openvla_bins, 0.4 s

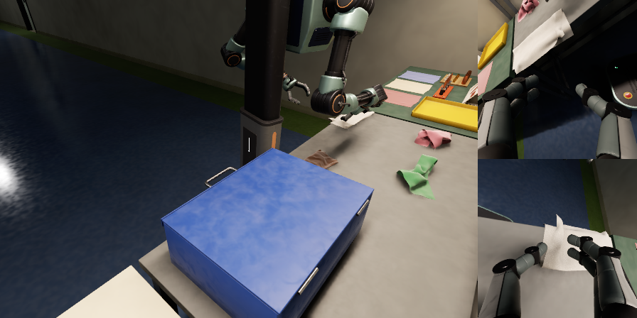R 537 -225 1414, -20 20 96, 57 -77 28, 31, tips 0 -24 145, 12 23 147, -12 23 147. L 374 -359 1641, 67 74 -8, -74 67 -5, 57, tips 0 38 146, 12 -37 146, -12 -37 146. Base. Camera 1458, 0 -84 -54

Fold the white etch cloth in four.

132 129 126 127 105 76 61 128 128 128 128 128 128 128 128 128 141 145 115 141 158 111 120 128 128 128 128 128 128 128 128 128 128 128 128
